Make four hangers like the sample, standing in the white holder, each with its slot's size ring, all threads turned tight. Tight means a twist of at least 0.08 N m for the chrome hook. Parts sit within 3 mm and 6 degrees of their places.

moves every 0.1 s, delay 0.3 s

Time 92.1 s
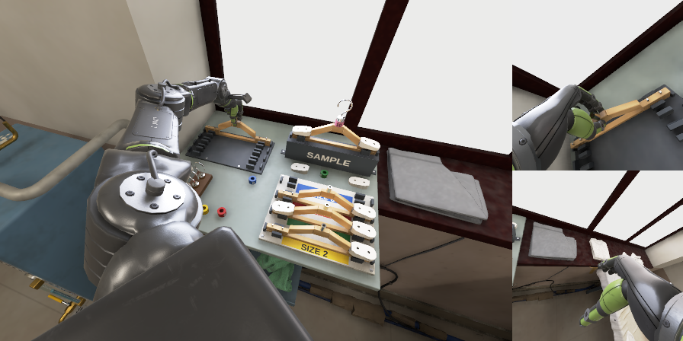C548 R630561287500600499581501558096t515488623i521606624m504606625r487607622l472604602e613545203 L482640443501600500467500405008t515466624i523442625m506442625r490460563l479461557e451566352 E554548

L500497498t503475489i498514494m500512494r500500497l500500498
Lt503477491i497512495m500510495l500500498
Lt502479492i497511496m499509496r500499497l500500498
Lt502481493i498510496l500499498
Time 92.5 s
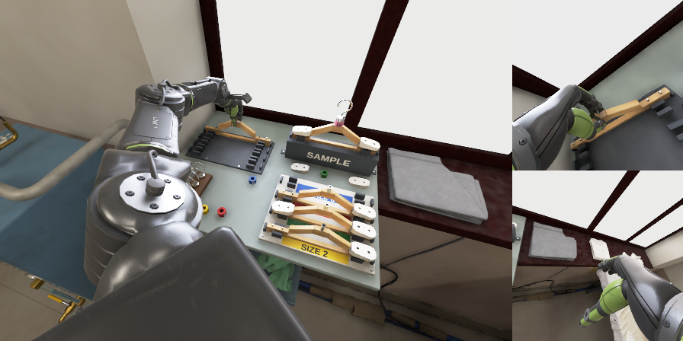C548 R630561287500600499581501558096t515488623i521606624m504606625r487607622l472604602e613545203 L482640443501600500467500405008t515466624i525443626m506442625r490460560l479460554e451566352 E554548

Lm499508496
Lt502482494r500499499l500499499
L499490498t501485495i498509497m500507497l500499499
L500477498t501487496i498508498m500506498r500499499
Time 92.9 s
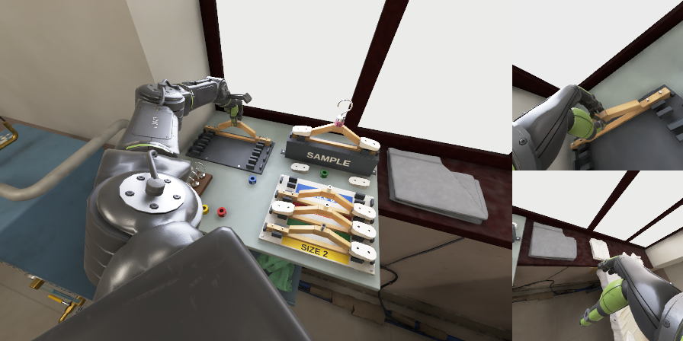C548 R630561286500600499581501558096t515488623i521606624m504606625r487607622l472604602e613545203 L482640443501600500467500405009t515466624i524442626m505442625r490459557l478460552e451566352 E554548

L500469497t501488496i498507498m500505498r499499499
L501469495r499499499
L508475486t501489497i499506498r500499499
L519482472500500499500t501490497m500505498
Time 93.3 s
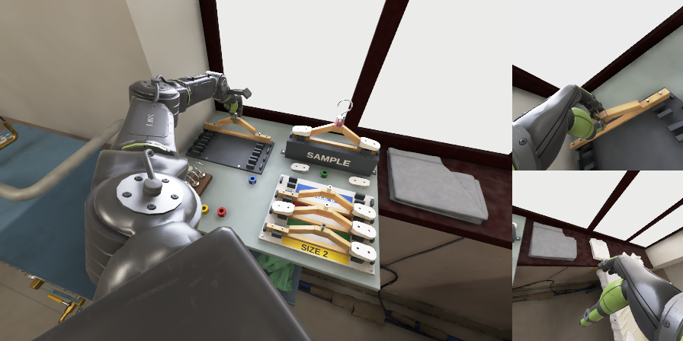C548 R630561286500600499581501558096t515488623i521606624m504606625r487607622l472604602e613545203 L482632443501600500467500405010t515467624i524443626m506442625r490458556l478459551e448563352 E554548

L529488459m500504498r500499500
L536491451499500499500
L542493447499500498500
L544494447
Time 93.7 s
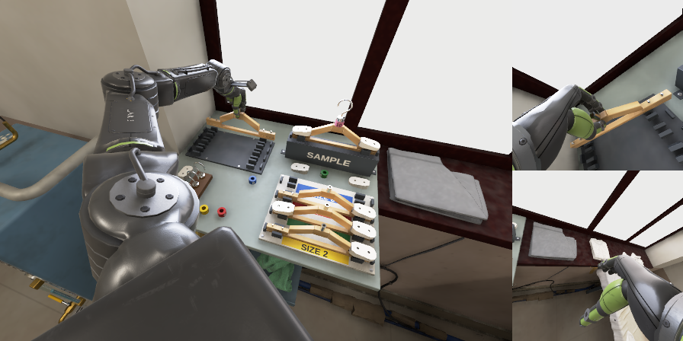C548 R630561286500600499581501558096t515488623i521606624m504606625r487607622l472604602e613545203 L489624433501600500467500405010t515467624i524443626m506442625r490457556l478459551e438557348 E554548

L545496449499500499500t501490497
L547498450499500498500
L549499451e517505509
L550499453e525504512
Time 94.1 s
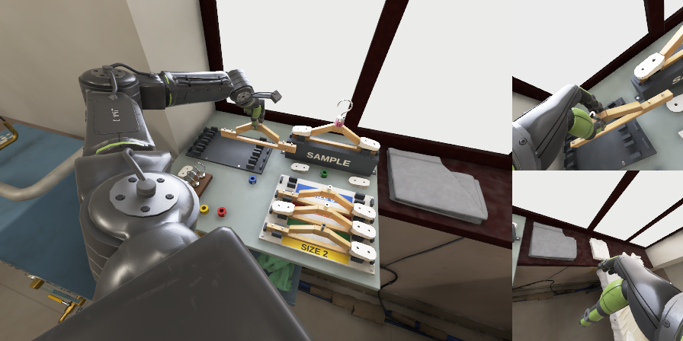C548 R630561287500600499581501558096t515488623i521606624m504606625r487607622l472604602e613546203 L508622410503600499467500405010t515467624i524443626m506442625r490457556l478459551e435556347 E554548

L551499455499500499500
L552501456499500498500
L552503458
L551503462
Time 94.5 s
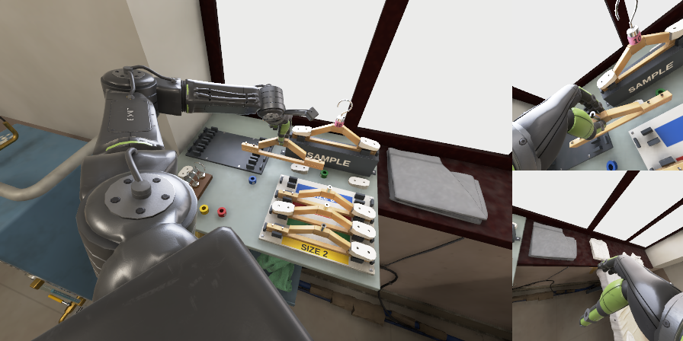C548 R630561287500600499581501558096t515488623i521606624m504606625r487607622l472604602e613546203 L529623390505600499468500405010t515467624i524443626m506442625r490457556l478459551e445558351 E554548

L545504468500501499500
L537505474500500498500
L527506481e531507501
L517506488
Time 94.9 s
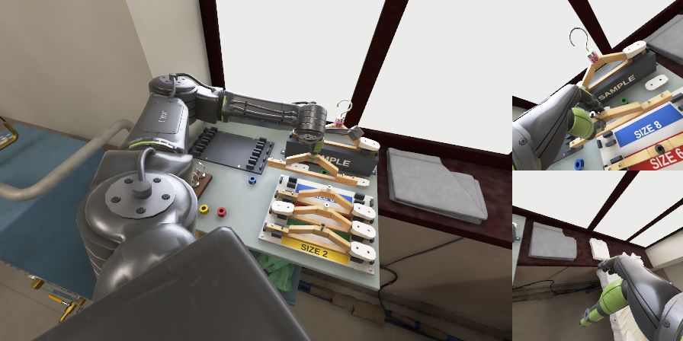C548 R630561287500600499581501558096t515488623i521606624m504606625r487607622l472604602e613546203 L551625374506600498467500406010t515467624i524443626m506442625r490457556l478459551e463564355 E554548

L508504493
L502502497
hold
Lt502491498
